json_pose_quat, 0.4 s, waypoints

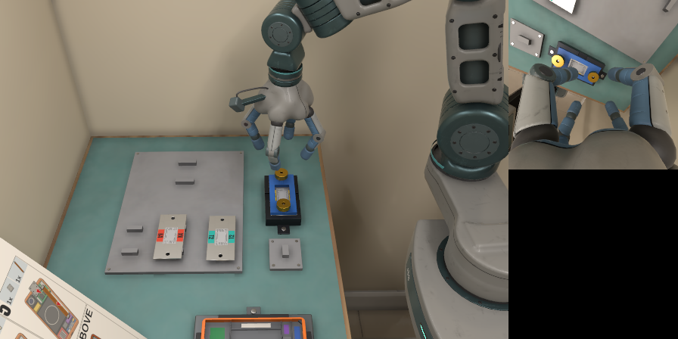R 376 -281 116, 0 0 -100, -31 -95 0, 75, tips 0 -47 158, 47 0 157, 0 47 157, -47 0 158. Base. Camera 429 483 761, 0 -74 -68, -100 0 -1
{"arm": {"position": [0.376, -0.281, 0.116], "rotation": [0.000, 0.988, -0.157, 0.000], "gripper": 0.075, "thumb": [0.000, -0.047, 0.158], "index": [0.047, 0.000, 0.157], "middle": [0.000, 0.047, 0.157], "ring": [-0.047, 0.000, 0.158]}, "base": [0.000, 0.000, 0.000]}

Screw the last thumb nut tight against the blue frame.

{"arm": {"position": [0.376, -0.281, 0.162], "rotation": [0.000, 0.988, -0.157, -0.003], "thumb": [0.000, -0.048, 0.158], "ring": [-0.047, 0.000, 0.157]}}
